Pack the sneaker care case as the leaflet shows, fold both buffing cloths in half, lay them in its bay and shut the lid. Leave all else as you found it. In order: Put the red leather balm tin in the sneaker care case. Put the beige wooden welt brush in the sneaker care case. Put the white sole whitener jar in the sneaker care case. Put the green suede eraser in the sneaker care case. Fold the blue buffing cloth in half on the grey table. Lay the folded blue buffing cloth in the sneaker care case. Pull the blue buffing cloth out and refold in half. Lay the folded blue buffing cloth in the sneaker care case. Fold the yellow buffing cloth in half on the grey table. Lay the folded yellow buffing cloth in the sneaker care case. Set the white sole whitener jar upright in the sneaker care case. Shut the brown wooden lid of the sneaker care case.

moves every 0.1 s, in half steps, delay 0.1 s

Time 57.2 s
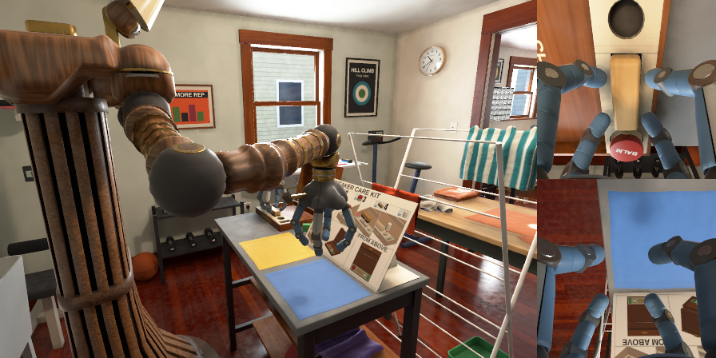C513 R534589430499600499537501593075t500452679i548500679m500547679r453500679e468524350 L501619600500600500465500407067t500543679i544499679m501457678r458500679e403555636

L498472499r499500500
L496484501i500501500
L497492501r499500500
L497498501
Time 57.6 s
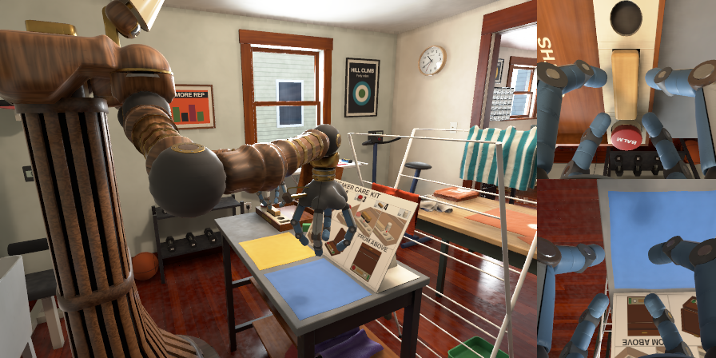C513 R534589430499600499537501593075t500452679i548500679m500547679r453500679e468524350 L501614600500600500464500407067t500543679i544500679m500457679r457500679e404554637

hold
L498496499t500498500i497500500m500503500r503500500
L511482493497498501500t500495500i495500500m500505500r505500500
L527470484497496501500i495500500m500505500e539476491
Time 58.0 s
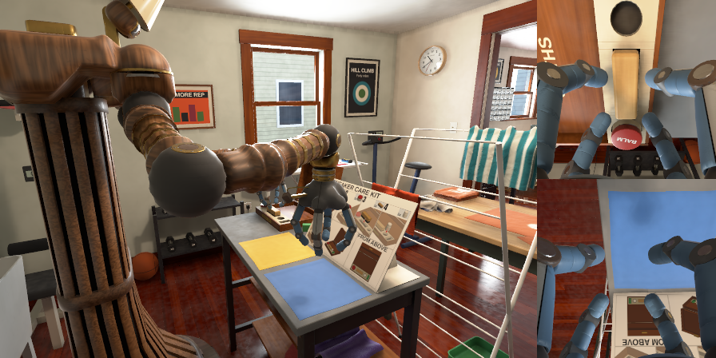C513 R534589430499600499537501593075t500452679i548500679m500547679r453500679e468524350 L502612600500600500465499406063t500541679i541500679m500459679r459500679e405553636

L553478470497494503500t500495500i495500500m500505500r505500500e564472476
L578490456494492504500t500499500i497500499m500503499r503500499e585478454
L589498447492490504500t500495498i492500497m500508497r508500497e591480442
L591498448493488502500t500499500i498500500m500502500r501500500e589476437
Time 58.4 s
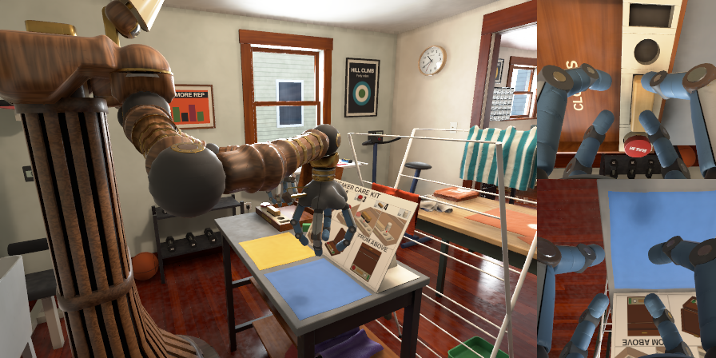C513 R534589430499600499537501593075t500452679i548500679m500547679r453500679e468524350 L518610591496600495471494404053t500537678i536500678m500465678r464500678e422547628

L589498447493488502500t500496499i494500499m500505499r505500499e587474430
L589496447493490502500t500494498i491500497m500509497r509500497e586470423
L589496447493490502500t500501500i500499500m500500501r500500501e587464414
L587498449493490502500t500503502i505500502m500495502r495500502e583460407
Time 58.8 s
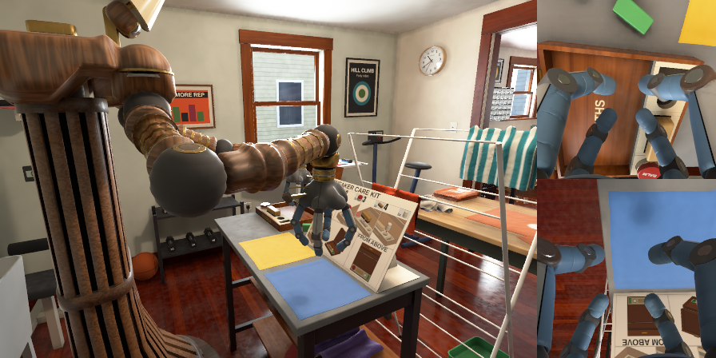C513 R534589430499600499537501593075t500452679i548500679m500547679r453500679e468524350 L539610579493599489479488403041t500532677i528500676m500472676r471500676e441540612

L578498456494490500500t500504502
L566498464494492498500
L556498469496492499500
L543498475498494499500
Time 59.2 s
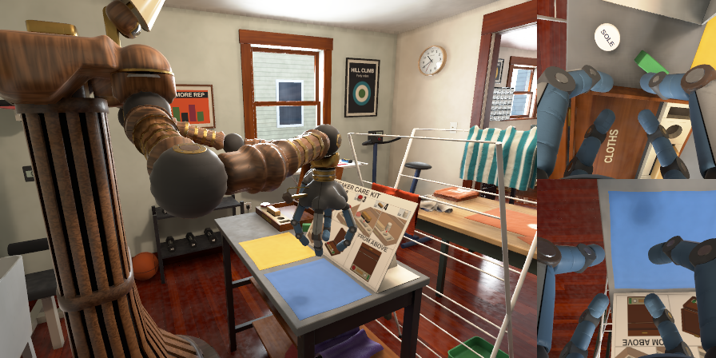C513 R534589430499600499537501593075t500452679i548500679m500547679r453500679e468524350 L553610571492598484485483403051t500536679i535500679m500465679r465500679e453534597

L530500481498496499500
L524502487
L519502490499498497500
L509498493e530460405
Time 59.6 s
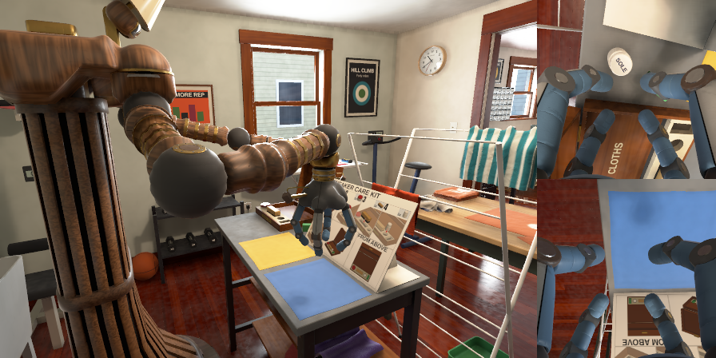C513 R534589430499600499537501593075t500452679i548500679m500547679r453500679e468524350 L562610566492598482489481403051t500536679i535500679m500465679r464500679e463525575

L498498495501498498500e519474437
Le509488476
hold
hold
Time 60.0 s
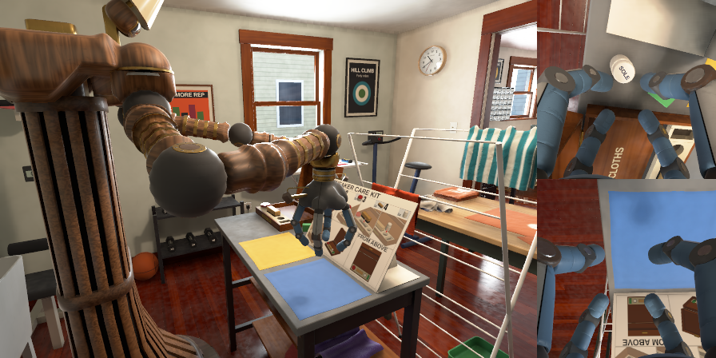C513 R534589430499600499537501593075t500452679i548500679m500547679r453500679e468523350 L563611566493598482489481402051t500536679i535500679m500465679r464500679e465521568

hold
hold
L490496498500500500500
L490496498500496500500e497508509
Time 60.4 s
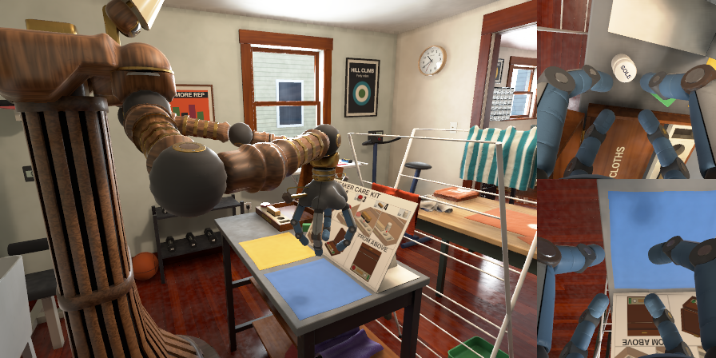C513 R534589430499600499537501593075t500452679i548500679m500547679r453500679e467523350 L563611566493598482489481402051t500536679i535500679m500465679r464500679e465521567

L489498496503488499500e488532551
L486504497503480499500e479538563
L491504495501474496500
L493506491501470496500
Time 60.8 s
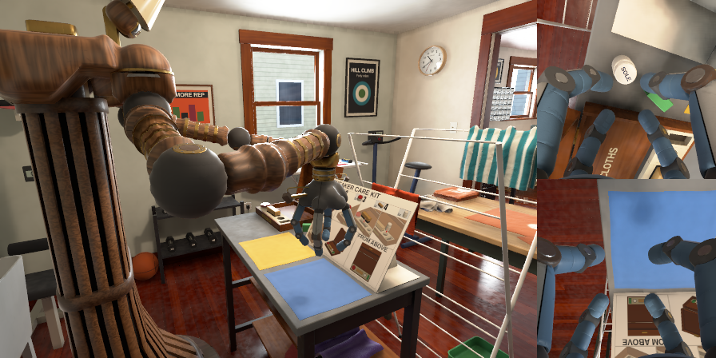C513 R534588430499600499537501593075t500452679i548500679m500547679r453500679e468524350 L563612565496599483503483401051t500536679i535500679m500465679r464500679e461528580

L495504490501468496500
L495506490503468497500
L497506490503468497500
L498508493503470497500
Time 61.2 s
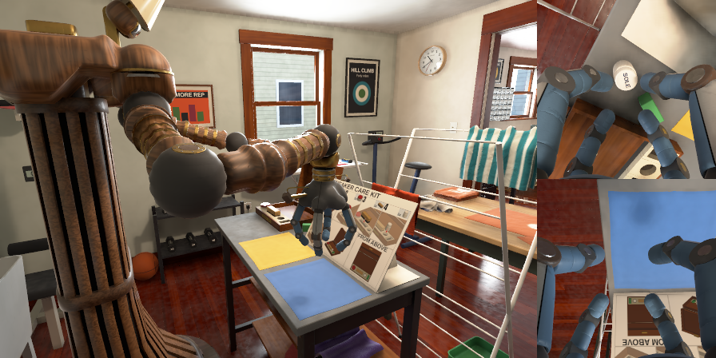C513 R534589430499600499537501593075t500452679i548500679m500547679r453500679e468524350 L563613563502599486527486405051t500536679i535500679m500465679r464500679e457533586

L498506493501474498500
L498504495501480498500
L494500498501488498500
hold
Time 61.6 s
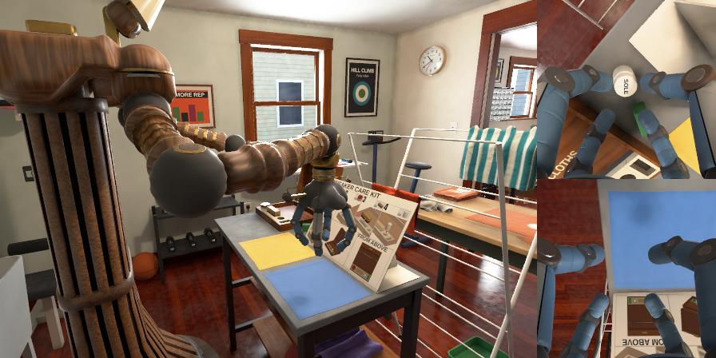C513 R534589430499600499537501593075t500452679i548500679m500547679r453500679e468524350 L563615561506599487541486410051t500536679i535500679m500465679r464500679e456536588

L496498501
hold
L498502499t500497500i497500500m500503500r502500500
L501518498t500492500i492500500m500508500r508500500
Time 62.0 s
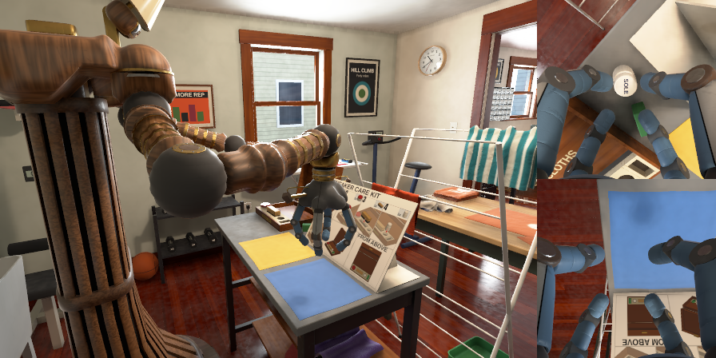C513 R534589430499600499537501593075t500452679i548500679m500547679r453500679e468524350 L563615561506599487541486410051t500535679i535500679m500465679r465500679e456536587

L503536497t500488500i488500500m500512500r512500500
L503542497t500488500i488500500m500512500r512500500
L499536496t500488500i487500500m500513500r512500500
L497520497t500494500i488500500m500512500r512500500
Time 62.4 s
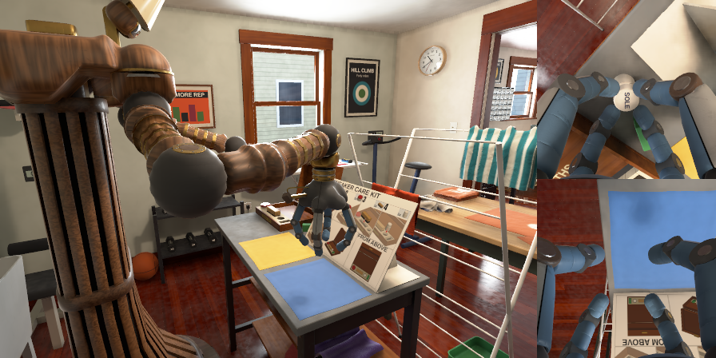C513 R534589430499600499537501593075t500452679i548500679m500547679r453500679e468524350 L565623561505599487541486410028t500523680i523500680m500475681r476500680e458537581

Lt500497498i496500497m500506496r504500497
Lt500494495i491500493m500510492r509500493
Lt500491493i488499490m500513490r512499491
Li488499493
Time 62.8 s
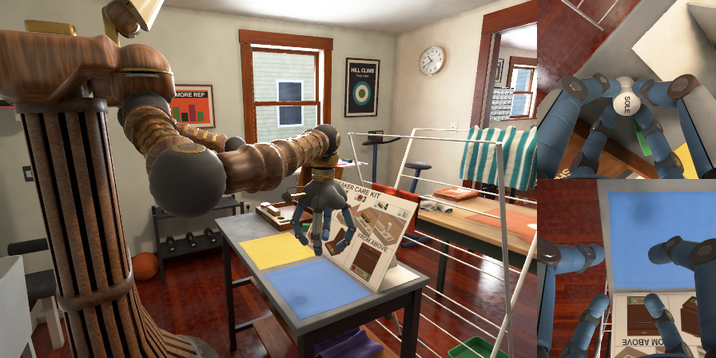C513 R534589430499600499537501593075t500452679i548500679m500547679r453500679e468524350 L565624560506599488541486410027t500523679i523501679m500476679r476500679e458537580

Lt500492496m500513494r511499494
L493496502
L492476504
L491450507500502500500e501480522
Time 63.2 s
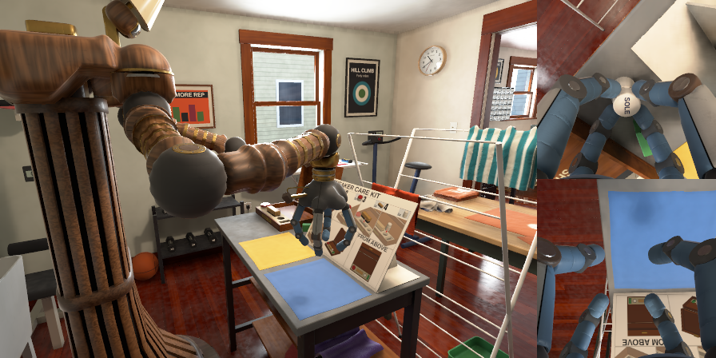C513 R534589430499600499537501593075t500452679i548500679m500547679r453500679e468524350 L564623561506599488541486410027t500522678i523500679m500476679r476500679e457538582

L480428514500506500500e492478544
L462422522500512500500e481488563
L437442528498522499500
L418466532497532501500
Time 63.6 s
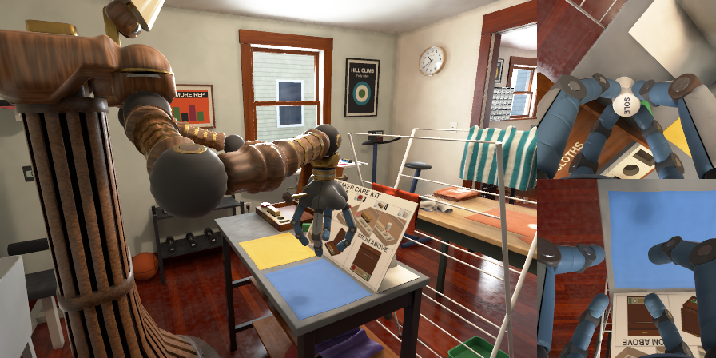C513 R534589430499600499537501593075t500452679i548500679m500547679r453500679e468524350 L557608565506599488532487406027t500522678i523500679m500476679r476500679e451537598

L407486532499538504500
L405494532499540502500e446524567
L404498531499540502500e444520565
L405496533499540504500
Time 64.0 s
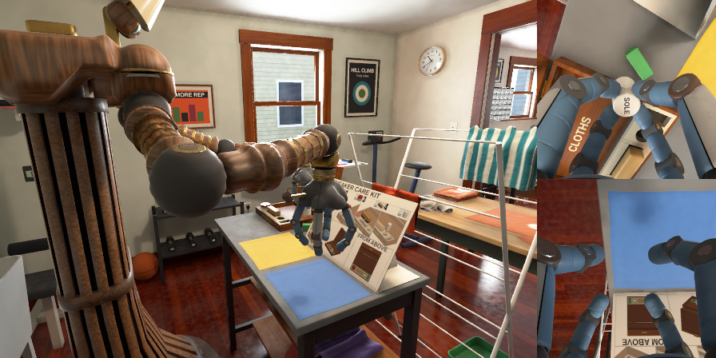C513 R534589430499600499537501593075t500452679i548500679m500547679r453500679e468524350 L540607570503599487507487401027t500522678i523500679m500476679r476500679e440542612

L405498533499540504500
L405498533499538504500
L407500532499536504500e445512546
L420506528499534502500e450508539
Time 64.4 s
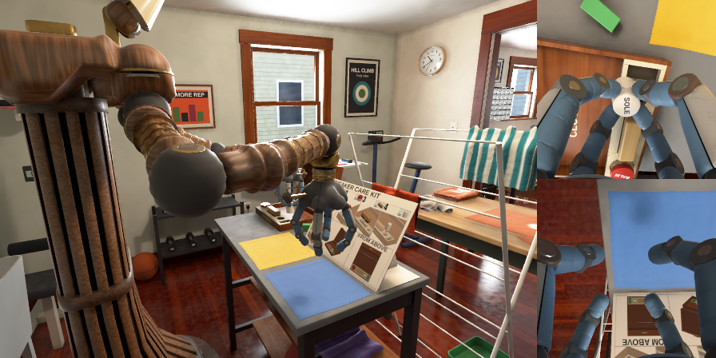C513 R534589430499600499537501593075t500452679i548500679m500547679r453500679e468524350 L517606578498599487476486404027t500522678i523500679m500476679r476500678e422548627

L446518519501524503500
L473528509
L490520503499504502500t500493496i489498494m499513493
L496508501499502502500
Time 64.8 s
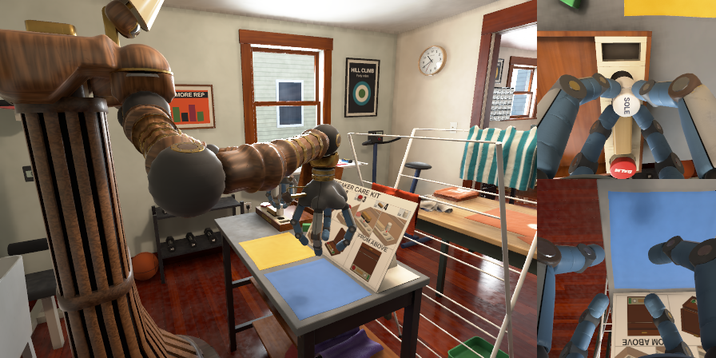C513 R534589430499600499537501593075t500452679i548500679m500547679r453500679e468524350 L510611581496599487465487407027t500522678i523500679m500475679r476500679e417551630

hold
hold
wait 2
L497500501
L500504500
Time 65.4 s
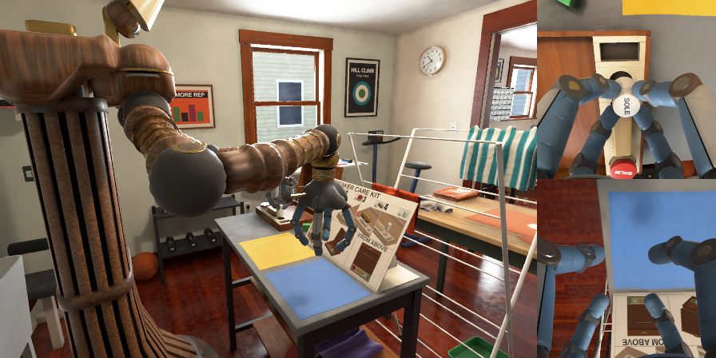C513 R534589430499600499537501593075t500452679i548500679m500547679r453500679e468524350 L510611581495599487465486407027t500522678i523500678m500475679r476500678e417551630

L502508501
L502510501
L499510502
L497508501
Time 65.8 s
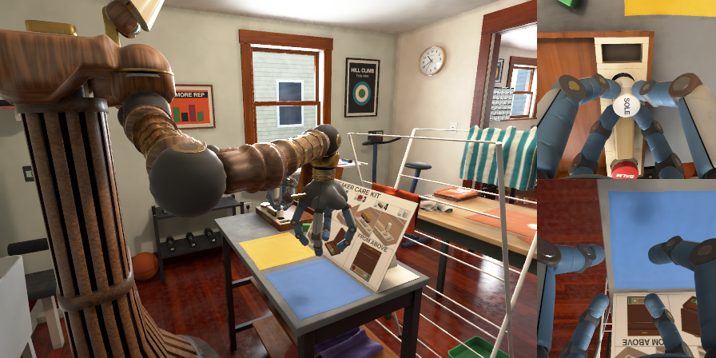C513 R534589430499600499537501593075t500452679i548500679m500547679r453500679e468524350 L511613581495599487465486407027t500522678i523500678m500475679r476500678e417551629

L497508501
L497510501t500494497r511498494
L497510501
L497508501
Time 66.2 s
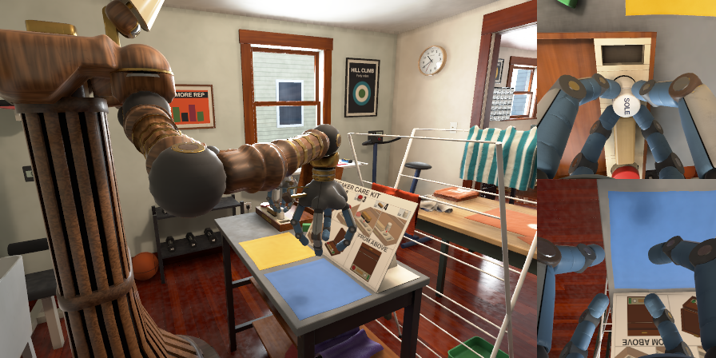C513 R534589430499600499537501593075t500452679i548500679m500547679r453500679e468524350 L511616581495599487465486407027t500522678i523500678m500475679r476500678e417553629

L497508501
L497510501
L498510499
L498508499
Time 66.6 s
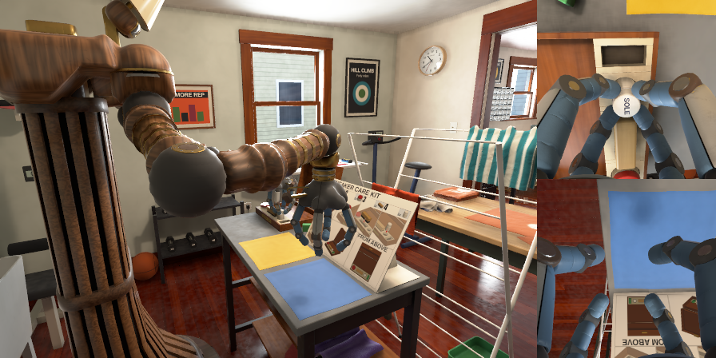C513 R534589430499600499537501593075t500452679i548500679m500547679r453500679e468524350 L511618581495599487465486407027t500522678i523500678m500475679r476500678e417553628

L497504501i490499495m500514493
hold
hold
Lt500495498i492499496m500511495r509498496
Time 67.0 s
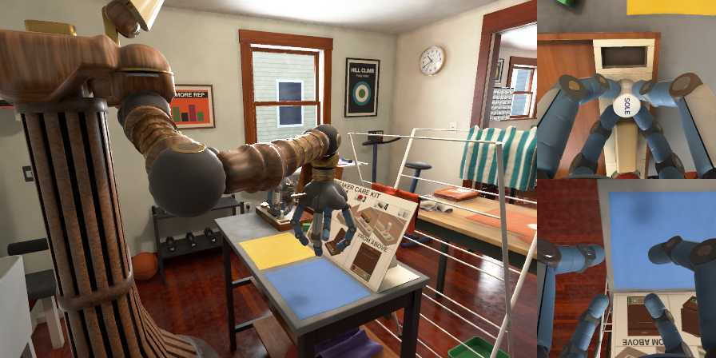C513 R534589430499600499537501593075t500452679i548500679m500547679r453500679e468524350 L511619581495599487465486407028t500523678i523500678m500476679r476500678e417554628

L497500501t500498499i497500498m500504498r503499498
Lt500501500i501500500m500499500r499500500
L497498501t500501500i501500500m500499500r499500500
Lt500502500i502500500m500498500r498500500
L496496501t500502500i502500500m500498500r498500500
L496492501t500505500i506500500m500495500r495500500e506492502
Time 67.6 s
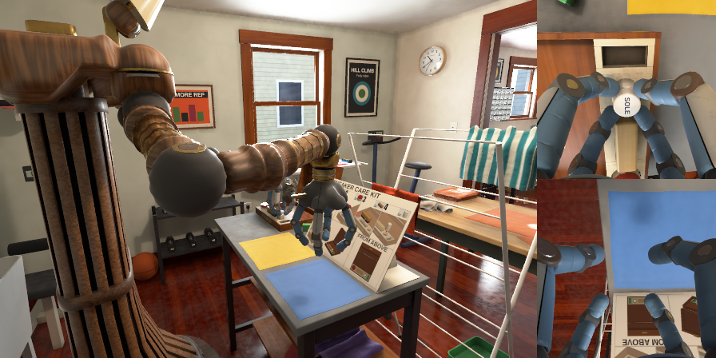C513 R534589430499600499537501593075t500452679i548500679m500547679r453500679e468524350 L511619581495599487465486407032t500525678i525500679m500474679r474500678e417554628

L498486499t500511500i511500500m500489500r489500500e505488504
L498468499t500511500i511500500e509484503
L503452497500502500500e516478502
L530460481501512503500e549464482
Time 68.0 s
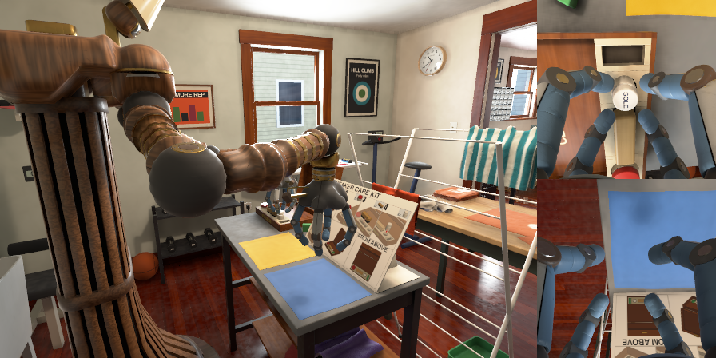C513 R534589430499600499537501593075t500452679i548500679m500547679r453500679e468524350 L511612580495599487465487407054t500537678i536500678m500463679r464500678e418550629

L559478462502524505500
L578492450504532508500
L581500447505534508500
L581500447506532506500
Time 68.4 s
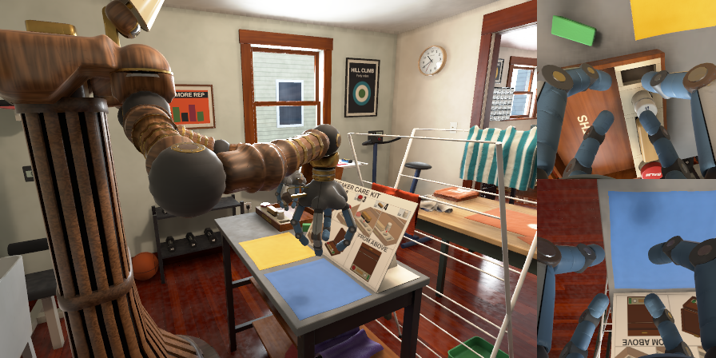C513 R534589430499600499537501593075t500452679i548500679m500547679r453500679e468524350 L525610572488599491449486415056t500538678i537500679m500463679r463500678e433543620

L579502448505532504500e594450389
L570514453505530504500
L557528461506526502500
L528538476504516499500
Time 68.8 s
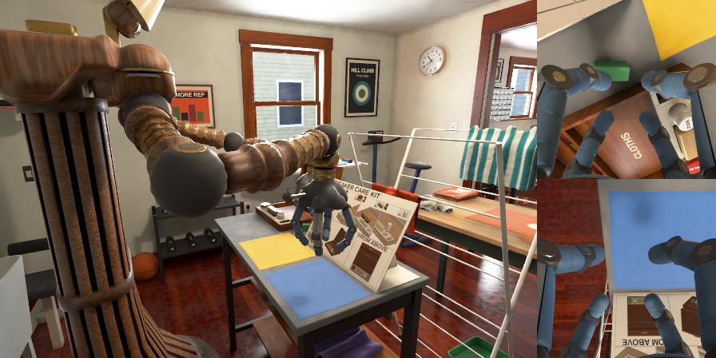C513 R534589430499600499537501593075t500452679i548500679m500547679r453500679e468523350 L543614561480598498430484430056t500538678i537500679m500462679r463500678e456532590

L505536493
L495522502501502498500
L494506504
hold
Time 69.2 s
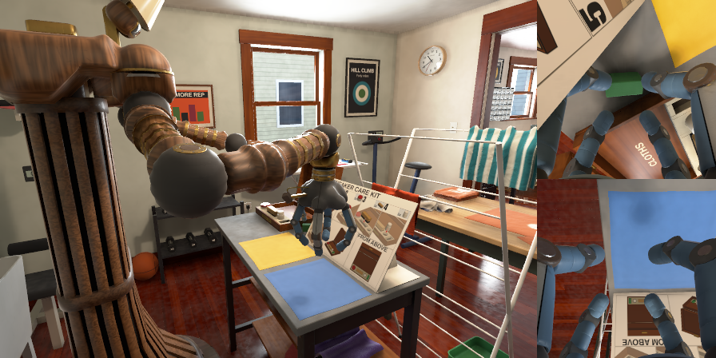C513 R534588430499600499537501593075t500452679i548500679m500547679r453500679e468523350 L544619560480598500428485433056t500538678i537500679m500462679r463500678e457534586

hold
L497520501501502498500t500498500i498500500m500502500r502500500
L495542502499504497500t500492500i492500500m500508500r507500500
L490546503t500489500i489500500m500511500r511500500
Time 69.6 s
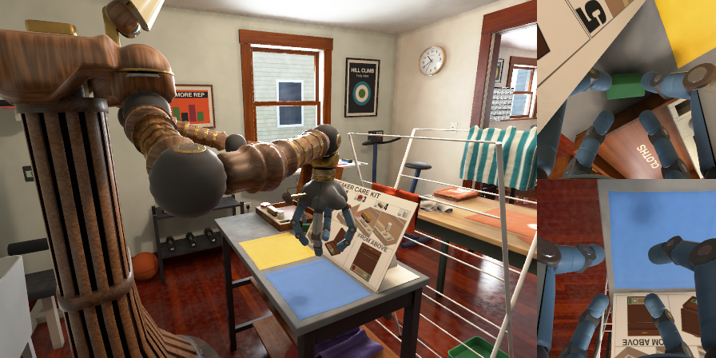C513 R534589430499600499537501593075t500452679i548500679m500547679r453500679e468524350 L544623559481598500427486434051t500535679i535500679m500465679r465500678e457536585

L490534503t500489500i488500500m500512500r511500500
L493518502500500500500t500489500i488500500m500512500r511500500
L494506500t500499499i499499499m501501499r501500499
Lt500497497i496498496m502505496r505502496
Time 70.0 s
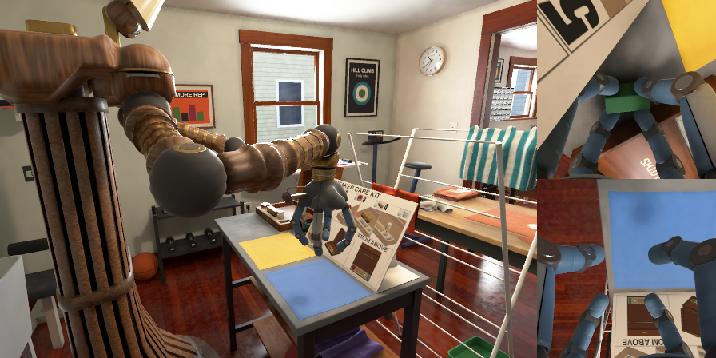C513 R534588430499600499537501593075t500452679i548500679m500547679r453500679e468523350 L543628560481598500426485434034t500527680i526501680m499473681r472499680e456538584

Lt500494495i492498494m502510493r510502494
Lt500493496i490498495m502511494r511503495
hold
L495494502r509503496
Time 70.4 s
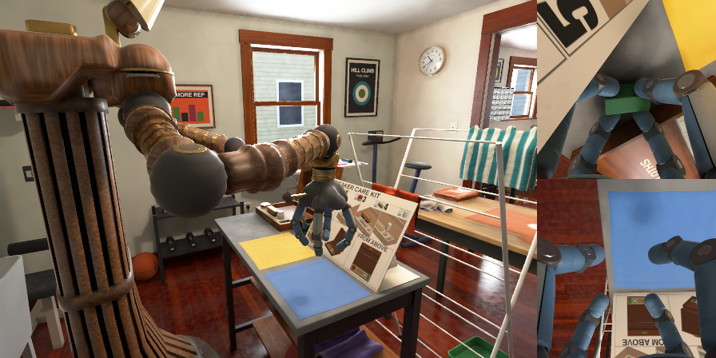C513 R534589430499600499537501593075t500452679i548500679m500547679r453500679e468524350 L543628560481598500426485434033t500526678i526501678m499474678r473499678e456538584

L488474504e502488513
L478450507t500496499i495498498m503506498r506503498e492484540
L463432514500492500500t500496498m503506497r507504497e479486563
L446428521500482500500t500495498i493497497m503508497
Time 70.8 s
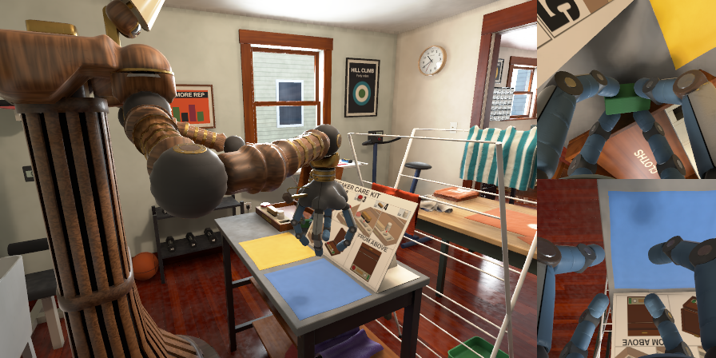C513 R534589430499600499537501593075t500452679i548500679m500547679r453500679e468524350 L539620561481598500428486432034t500527678i526501678m499473678r473499678e453536595

L428440527500468500500t500494497i492497496m503509496r509504495
L416462531497456501500t500493497i491497496m503510496r510504495
L414482532497450503500e432536575
L421496531499452504500e436536560
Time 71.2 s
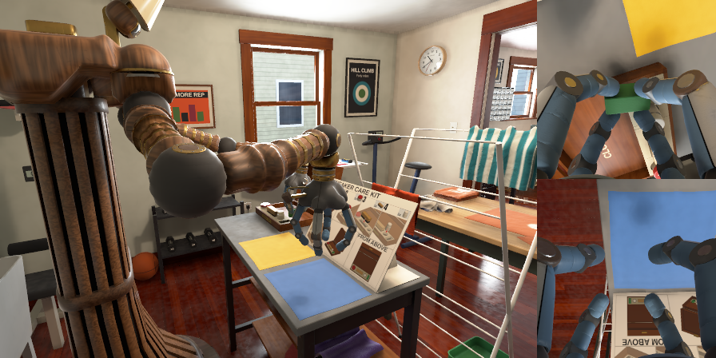C513 R534589430499600499537501593075t500452679i548500679m500547679r453500679e468524350 L522611567483598494451487414033t500526678i526501678m499474678r473499678e438542615

L444516520499466504500e454532532
L471528509499482502500
L489520502t500495498i493496497m503507497r508505497
Lt500496498i495496498m503506497r506505497
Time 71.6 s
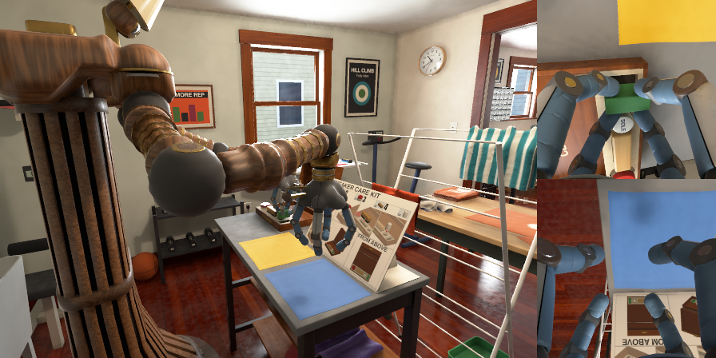C513 R534589430499600499537501593075t500452679i548500679m500547679r453500679e468524350 L515615570484598491466486407033t500527678i526501678m499474678r473499678e431547619

L497500501499500502500
Lr506505497
hold
hold
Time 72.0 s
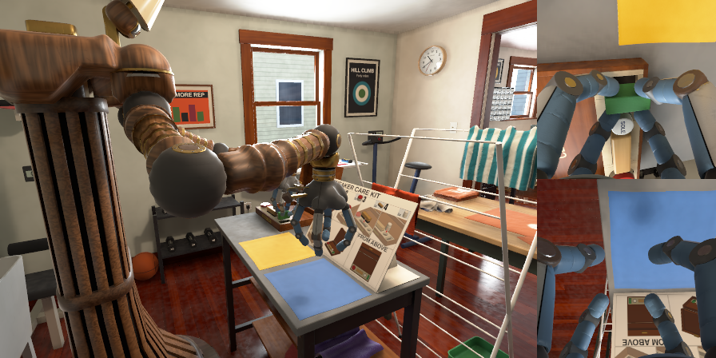C513 R534589430499600499537501593075t500452679i548500679m500547679r453500679e468524350 L515615570483598491466486407034t500527678i526501678m499474678r473500678e431547619

L499502502
L501506503
L501510503
L499510502
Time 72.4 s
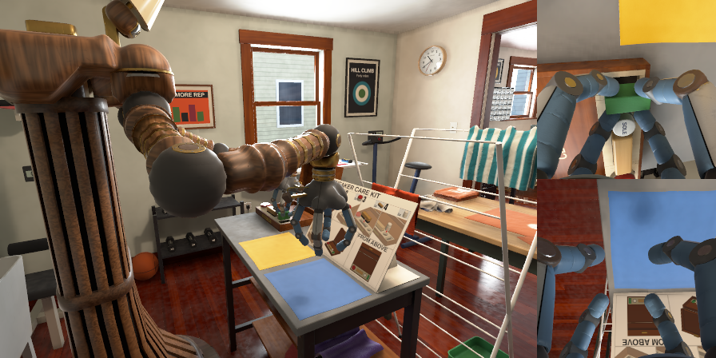C513 R534589430499600499537501593075t500452679i548500679m500547679r453500679e468524350 L515617570483598491466486407034t500527678i526501678m499474678r473500678e431548619

L499508502m504505498
L500508500
L498510499
L497510501
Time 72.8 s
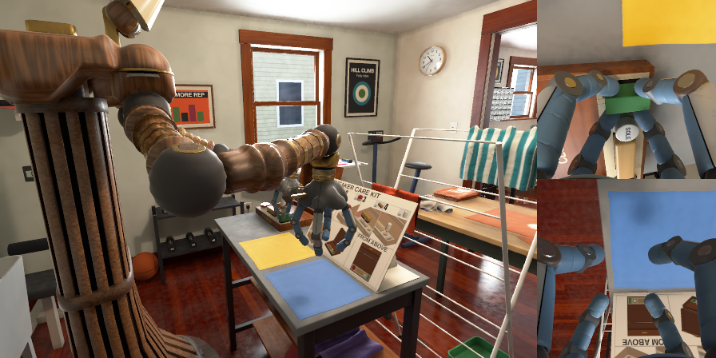C513 R534589430499600499537501593075t500452679i548500679m500547679r453500679e468524350 L516619570483598491466485407034t500527678i526501678m499474678r473500678e431548618

L497508501
L497508501
L497510501
L497510501
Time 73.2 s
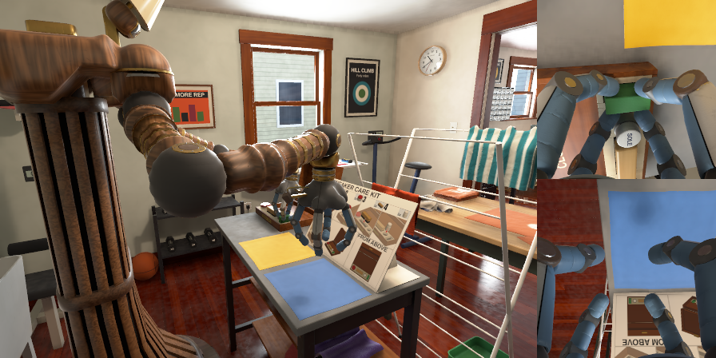C513 R534589430499600499537501593075t500452679i548500679m500547679r453500679e468524350 L516622570483598491466485407034t500527678i526501678m499473678r473500678e431550617

L496510501
L496508501
L496508499t499494497i494495497m505506497r507505497
L498498499t499493497i493495497m505507497r508505497
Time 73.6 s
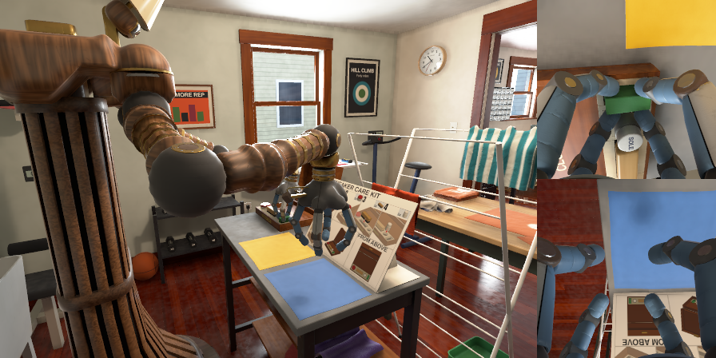C513 R534589430499600499537501593075t500452679i548500679m500547679r453500679e468524350 L516623570483598491466486407034t500527678i526501678m499474678r473500678e431550617

Lt499493497r509505496
Lt499493497
L496498501t499493497
hold
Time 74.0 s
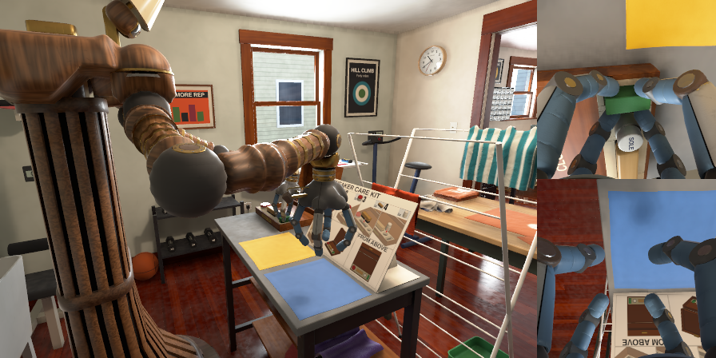C513 R534589430499600499537501593075t500452679i548500679m500547679r453500679e468524350 L516622570483598491466486407034t500527678i526501678m499474678r473500678e431550617

hold
R501508496498500499500t500501500 Lt500496498i496498498m503504498r505503498
R506520494496500499500t500509498i488500497m500488497r512500497 L498496499t500499500i499500500m500501500r501500500
R512530491495500496500t500502500i499500500m500499500r501500500 Lt500501500i501500500m500499500r499500500
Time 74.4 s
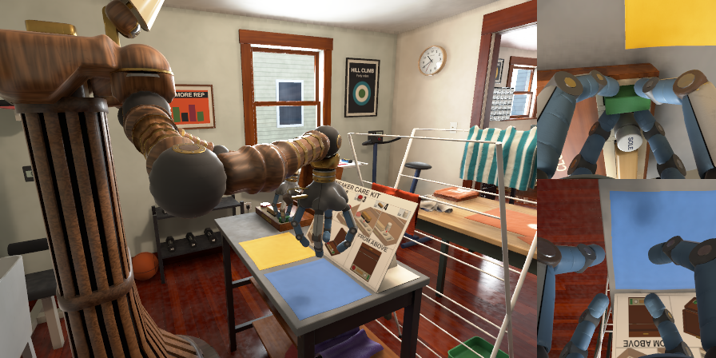C513 R535591429499600498537502593071t500455678i546500678m500545678r455500678e468524350 L516622570483598491466486407034t500527678i527501678m499473678r472499678e431550617

R515536488495498496500t500508498i489500497m500489497r511500497 L497496501t500502500i502499500m500498500r498501500
R518542485493498495500t500498501i503500502m500503502r497500502 L496494501t500502500i502499500m501498500r498501500
R520548486491500495500t500498501 L496494501t500503500i503499500m501497500r497501500
R520550486491500495500i505500502 L497492501t500509500i510499500m501491500r491501500
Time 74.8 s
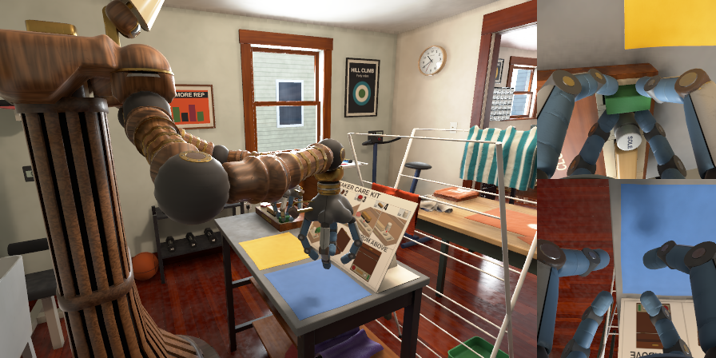C513 R540601426502600493537506593066t500457678i542500678m500542678r458500678e469528352 L516622570483598491466486407040t500530678i529501678m499471678r470499678e431550617

R519550483493500495500 L497486501t500514500i514499500m501486500r486501500
R521548484493500495500m500501500e513510511 L496466501t500513500i513499500m501487500
R519548483491498495500r499500500 L494446494501504498500i509500501
R516544487493498495500 L480444463500522494500
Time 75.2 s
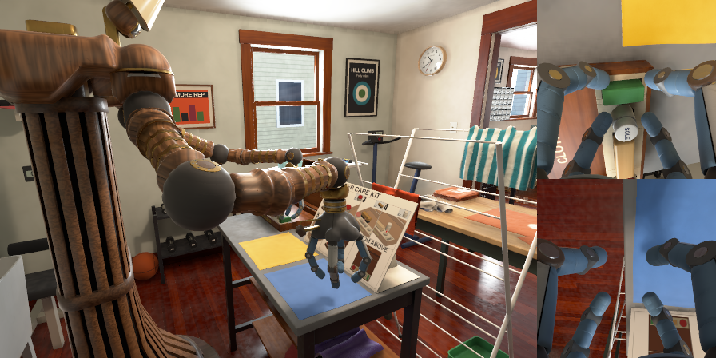C513 R545612422505599487536510593069t500456679i544500679m500544679r456500679e471530354 L515615569484598492465486407068t500544678i543500678m500457678r457500678e431548619

R512544490495500496500 L460456428502542490500e506490502
R507542492 L448478402501556485500e508496495
R503536497497500497500 L444498390501564485500m500499501e510504484
R501532498 L451508384500566487500e524504468
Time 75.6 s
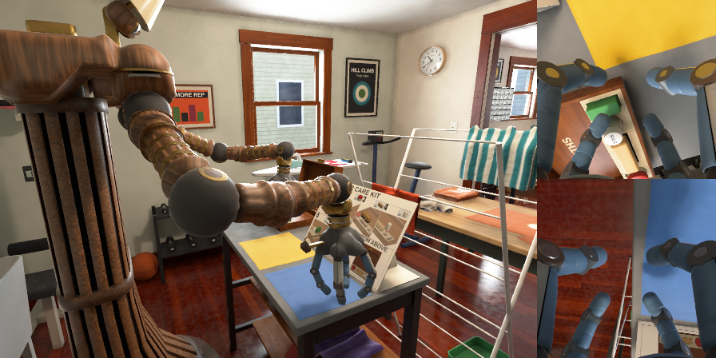C513 R547621420506599485536512592069t500456679i544500679m500544679r455500679e471534355 L508609553491600497435492424070t500545678i545500679m500456678r456500679e431547619

R500530500 L463512380502566490500e538498454
R499524502 L482516379502566494500e556490433
R497518501 L502518377504564499500e569480415
R497508501 L522520380505560504500e575476393
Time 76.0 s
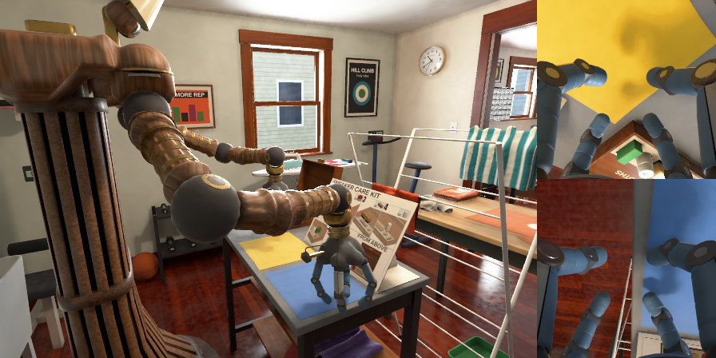C513 R548628420507599484536512592069t500456679i544500679m500544679r455500679e471537357 L503613523497600504404498471071t500545678i545500679m500455679r456500679e443545605

L534522383506558506500e572474379
L541524387506556506500e565472368
L543524392506552506500e554474362
L543526401506548506500e542476360
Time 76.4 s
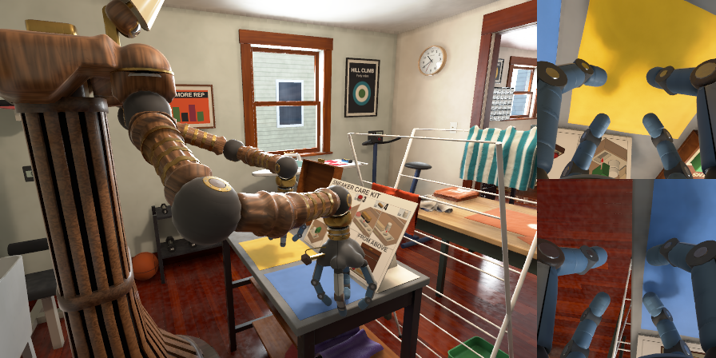C513 R548628420507599484536512592069t500456679i544500679m500544679r455500679e472537357 L512619498493599512401492514071t500545678i545500679m500455679r456500679e458539576

L537530411504542506500e526484369
L525534443502528501500
L510538478501512498500
L501526498
